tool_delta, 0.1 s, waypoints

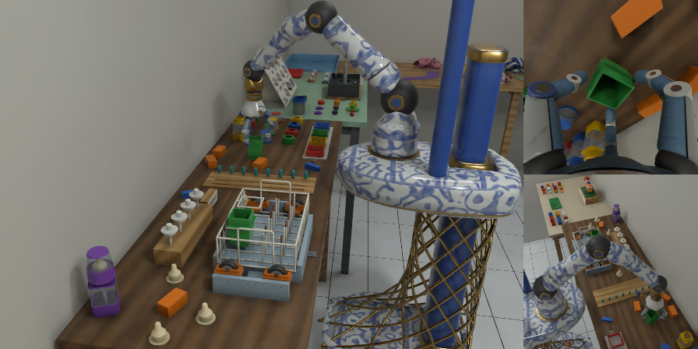R -32 612 1692, 0 100 0, -100 0 -1, 76, tips 0 -45 146, 40 23 146, -40 23 146. Base. Camera 686, 0 41 91, 100 1 0

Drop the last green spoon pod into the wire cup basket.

R499500500499500501481t500511500i491496500m508496500 B500500500
